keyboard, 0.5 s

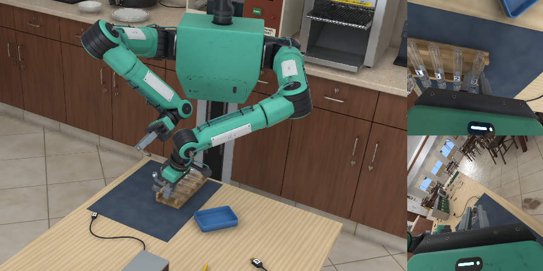R -159 846 1490, -57 33 -75, -51 57 64, 17. L -56 954 1382, -23 96 13, -48 0 -88, 17. Base. Camera 1788, 3 47 88, 100 -6 0

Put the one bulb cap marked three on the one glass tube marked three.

R> x17 L> d1 r58 s1 x17
